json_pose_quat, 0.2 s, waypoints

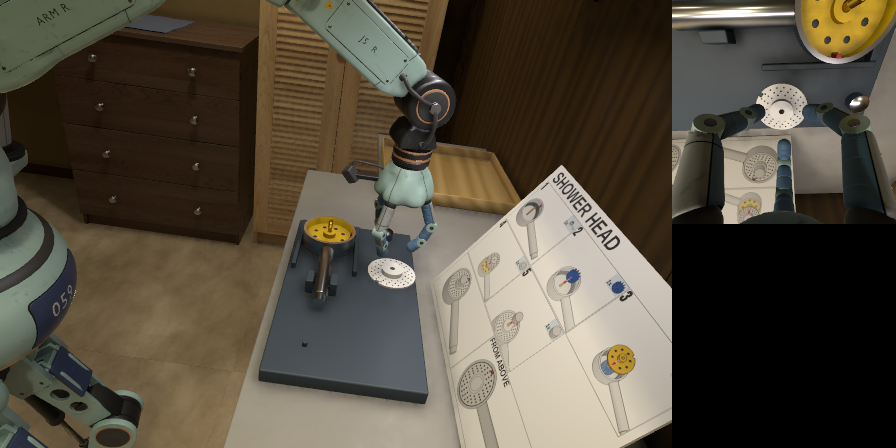R 593 61 91, 0 1 -100, 66 75 1, 49, tips 0 -33 147, 28 16 147, -28 17 146. Base. Camera 379 -595 521, 14 84 -52, 99 -10 12
{"arm": {"position": [0.593, 0.061, 0.091], "rotation": [0.000, -0.353, -0.935, -0.004], "gripper": 0.049, "thumb": [0.000, -0.033, 0.147], "index": [0.028, 0.016, 0.147], "middle": [-0.028, 0.017, 0.146]}, "base": [0.000, 0.000, 0.000]}

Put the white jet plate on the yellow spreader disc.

{"arm": {"position": [0.599, 0.056, 0.073], "rotation": [-0.005, -0.349, -0.937, -0.005], "index": [0.029, 0.016, 0.147], "middle": [-0.028, 0.016, 0.146]}}
